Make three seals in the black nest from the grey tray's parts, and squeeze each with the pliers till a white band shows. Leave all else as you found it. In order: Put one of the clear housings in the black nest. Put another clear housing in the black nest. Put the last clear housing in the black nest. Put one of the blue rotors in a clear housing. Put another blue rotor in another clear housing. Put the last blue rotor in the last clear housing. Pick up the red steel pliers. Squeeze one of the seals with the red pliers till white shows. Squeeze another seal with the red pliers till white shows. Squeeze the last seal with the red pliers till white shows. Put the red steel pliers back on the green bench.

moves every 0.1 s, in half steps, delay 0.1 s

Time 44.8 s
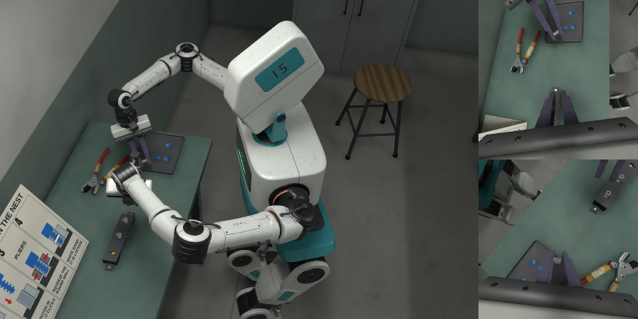C548 R425834543523595480406516471018e460771612 L423825495488592537599508512016e479754412

R509482457501558465500 L525484529529428469500
R511484457503556464500 L523484529529430467500
R511484457506554460500e484498476 L523486529529432465500
R510482459508554459500e484498476 L523486529530432461500
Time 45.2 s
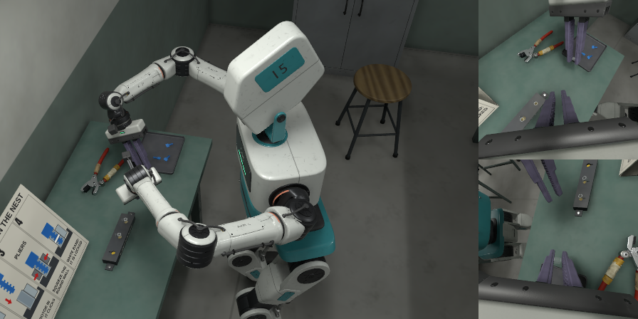C548 R427830533536588468410541513018e457771607 L428822501484586549577479561016e482751408

R508480459508554459500e486500479 L525486529531434459500
R506482458511550457500 L525486529531436459500
R504480458513546458500 L523486529531438459500
R506486462512540460500 L520488524528446461500e511472504
